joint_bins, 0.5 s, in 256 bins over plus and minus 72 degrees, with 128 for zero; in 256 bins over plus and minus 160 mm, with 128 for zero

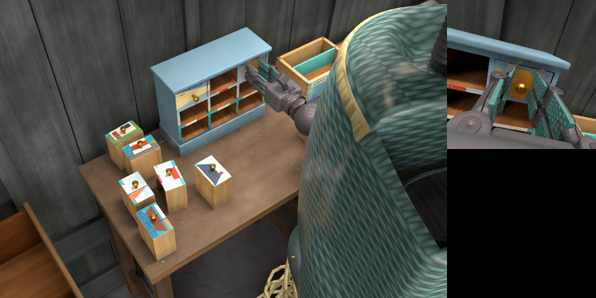R joints 61 31 74 128 -40 82 100, 602 88 1017, 93 36 0, 36 -93 -5, 32. Torso joints 787. Camera -401 429 1899, 64 -16 -75, -23 -97 0

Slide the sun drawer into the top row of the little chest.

124 131 131 136 137 134 131 74 128
